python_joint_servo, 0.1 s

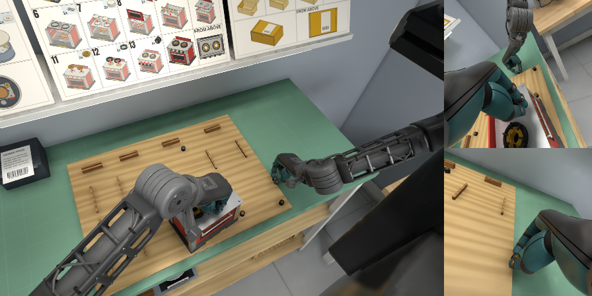R joints 48 68 -99 127 -3 -66 117, 394 -249 28, 14 14 -98, 93 -37 8, 3, tips 14 33 125, 16 57 125, 7 44 67, -10 41 60. L joints 42 46 -62 129 67 -63 -13, 346 26 177, 1 -5 -100, -11 99 -5, 0, tips 15 -40 124, 24 -49 125, 6 -49 125, -10 -41 61. Torso joints 540. Base. Camera 113 222 798, 48 -39 -79, -55 -83 9
right.servo_j([0.829, 1.183, -1.725, 2.224, -0.046, -1.152, 2.040])
right.gripper.move(0.003)
right.move_thumb(0.014, 0.033, 0.125)
right.move_index(0.016, 0.057, 0.125)
right.move_middle(0.007, 0.044, 0.067)
right.move_ring(-0.010, 0.041, 0.060)
left.servo_j([0.725, 0.803, -1.079, 2.259, 1.172, -1.094, -0.233])
left.gripper.move(0.000)
left.move_thumb(0.015, -0.040, 0.124)
left.move_index(0.024, -0.049, 0.125)
left.move_middle(0.006, -0.049, 0.125)
left.move_ring(-0.010, -0.041, 0.061)
torso.move(0.540)
base.move(0.000, 0.000, 0.000)

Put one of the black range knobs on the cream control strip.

right.servo_j([0.831, 1.185, -1.722, 2.229, -0.046, -1.156, 2.038])
right.gripper.move(0.000)
right.move_thumb(0.015, 0.040, 0.123)
right.move_index(0.017, 0.051, 0.124)
right.move_ring(-0.010, 0.041, 0.059)
left.move_thumb(0.015, -0.044, 0.123)
left.move_index(0.023, -0.048, 0.124)
left.move_middle(0.006, -0.048, 0.124)
